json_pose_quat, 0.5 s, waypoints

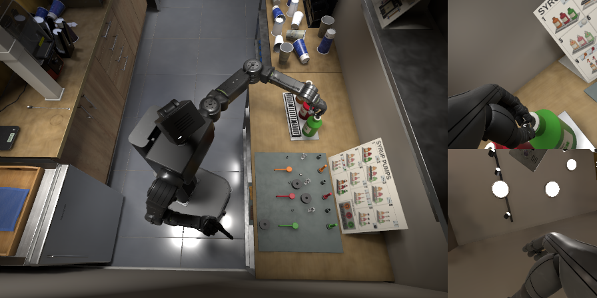R 353 -244 372, 80 -18 57, -57 3 82, 81, tips 13 -10 103, 18 89 104, 3 90 105, -11 90 102, -24 88 86. L 542 515 213, 0 0 -100, -86 -51 0, 8, tips 13 -28 105, 20 -46 105, 5 -50 106, -8 -36 47, -18 -35 43. Base. Camera 396 -308 1275, -19 37 -91, 91 42 -1
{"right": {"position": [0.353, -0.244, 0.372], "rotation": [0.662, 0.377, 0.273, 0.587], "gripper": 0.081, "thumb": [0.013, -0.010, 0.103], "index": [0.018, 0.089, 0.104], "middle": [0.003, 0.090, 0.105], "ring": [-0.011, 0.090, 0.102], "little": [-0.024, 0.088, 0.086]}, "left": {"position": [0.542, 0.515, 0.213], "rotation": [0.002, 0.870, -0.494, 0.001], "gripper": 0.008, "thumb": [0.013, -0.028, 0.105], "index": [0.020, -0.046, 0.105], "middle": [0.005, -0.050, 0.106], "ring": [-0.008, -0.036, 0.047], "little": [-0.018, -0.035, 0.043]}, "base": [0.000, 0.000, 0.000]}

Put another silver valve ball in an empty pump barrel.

{"right": {"rotation": [0.662, 0.377, 0.272, 0.587]}, "left": {"position": [0.511, 0.631, 0.210], "rotation": [0.004, 0.868, -0.496, 0.004], "gripper": 0.000, "thumb": [0.014, -0.040, 0.101], "index": [0.019, -0.041, 0.103], "middle": [0.005, -0.043, 0.102], "ring": [-0.009, -0.035, 0.047]}, "base": [0.000, 0.000, 0.001]}
